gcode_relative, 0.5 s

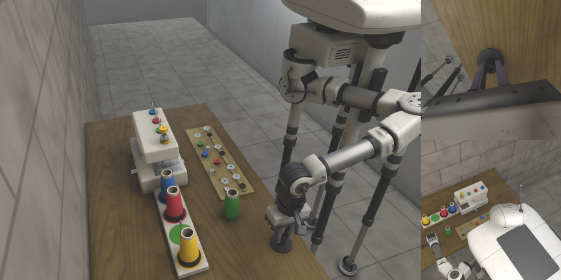R 460 340 34, 1 0 -100, 100 -1 1, 22. Base. Camera 846 795 775, -28 -76 -58, -94 34 0

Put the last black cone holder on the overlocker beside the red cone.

G91 G1 X32.8 Y-13.9 Z27.9 A0.0 B0.0 C0.0 S0.0
